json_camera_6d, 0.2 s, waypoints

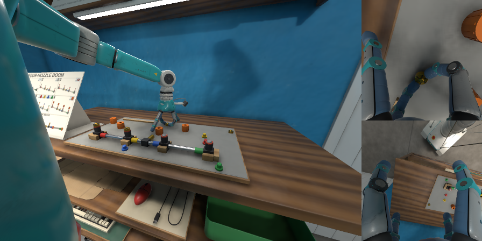R 264 -159 76, 0 95 32, -68 -24 69, 126, tips 0 -73 123, 72 0 123, 0 72 123, -72 0 123. L -65 24 585, -1 94 33, 81 20 -56, 16, tips 0 15 111, 89 0 114, 0 -15 110, -93 0 111. Base. Head 47 19. Camera 234, 0 -95 -33
{"right": {"position": [0.264, -0.159, 0.076], "rotation": [-0.731, 0.221, -0.646, -0.683, -0.238, 0.691], "gripper": 0.126, "thumb": [0.000, -0.073, 0.123], "index": [0.072, 0.000, 0.123], "middle": [0.000, 0.072, 0.123], "ring": [-0.072, 0.000, 0.123]}, "left": {"position": [-0.065, 0.024, 0.585], "rotation": [0.593, -0.263, 0.761, 0.805, 0.205, -0.557], "gripper": 0.016, "thumb": [0.000, 0.015, 0.111], "index": [0.089, 0.000, 0.114], "middle": [0.000, -0.015, 0.110], "ring": [-0.093, 0.000, 0.111]}, "base": [0.000, 0.000, 0.000], "head": [0.820, 0.331]}

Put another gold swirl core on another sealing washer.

{"right": {"position": [0.263, -0.160, 0.075], "rotation": [-0.731, 0.222, -0.646, -0.683, -0.239, 0.691], "gripper": 0.126, "thumb": [0.000, -0.073, 0.123], "index": [0.072, 0.000, 0.123], "middle": [0.000, 0.072, 0.123], "ring": [-0.072, 0.000, 0.123]}, "left": {"position": [-0.064, -0.019, 0.557], "rotation": [0.588, -0.267, 0.763, 0.809, 0.203, -0.552], "gripper": 0.002, "thumb": [0.000, 0.012, 0.109], "index": [0.087, 0.000, 0.115], "middle": [0.000, -0.008, 0.108], "ring": [-0.084, 0.000, 0.117]}, "base": [-0.001, 0.000, 0.001], "head": [0.816, 0.333]}
